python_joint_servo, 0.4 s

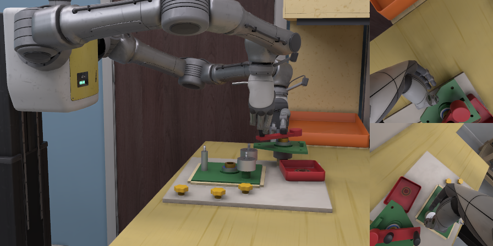R joints 96 34 -94 73 -74 75 -35, 641 20 153, -1 60 -80, 0 -80 -60, 12, tips 15 30 134, 17 70 135, 7 47 81, -11 44 71. L joints 50 50 -42 92 83 -84 135, 691 213 76, 4 -85 -53, 3 -53 85, 24, tips 15 -30 135, 26 -70 135, 7 -71 136, -11 -44 71. Torso joints 743. Base. Camera 675 -1395 411, -18 97 -18, 98 18 0
right.servo_j([1.672, 0.594, -1.642, 1.282, -1.295, 1.317, -0.615])
right.gripper.move(0.012)
right.move_thumb(0.015, 0.030, 0.134)
right.move_index(0.017, 0.070, 0.135)
right.move_middle(0.007, 0.047, 0.081)
right.move_ring(-0.011, 0.044, 0.071)
left.servo_j([0.864, 0.871, -0.733, 1.598, 1.457, -1.472, 2.349])
left.gripper.move(0.024)
left.move_thumb(0.015, -0.030, 0.135)
left.move_index(0.026, -0.070, 0.135)
left.move_middle(0.007, -0.071, 0.136)
left.move_ring(-0.011, -0.044, 0.071)
torso.move(0.743)
base.move(0.000, 0.000, 0.000)

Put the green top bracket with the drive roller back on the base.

right.servo_j([1.490, 0.623, -1.505, 1.157, -1.209, 1.123, -0.841])
right.move_index(0.017, 0.071, 0.135)
right.move_ring(-0.011, 0.043, 0.070)
left.servo_j([0.863, 0.872, -0.732, 1.599, 1.458, -1.471, 2.348])
left.gripper.move(0.023)
left.move_thumb(0.015, -0.031, 0.134)
